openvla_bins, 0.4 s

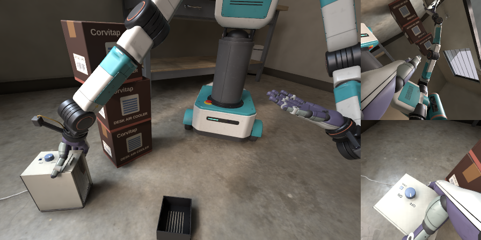R -388 156 565, -30 95 -1, -31 -9 95, 93, tips 17 -20 117, 22 112 114, 4 115 116, -12 114 114, -28 107 95. L 339 -89 440, -30 -85 -42, 80 2 -61, 27, tips 56 -104 74, 27 -141 92, 5 -150 97, -17 -142 92, -40 -121 80. Camera 575, 5 -87 -49

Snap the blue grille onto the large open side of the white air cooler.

128 130 129 128 128 128 255 132 132 127 128 126 128 128 127 128 128 129 128 128 128 128 128 128 128 128 128 128 73 128 128 128 128 128 128 128 128 128 128 128 128 128 128 128
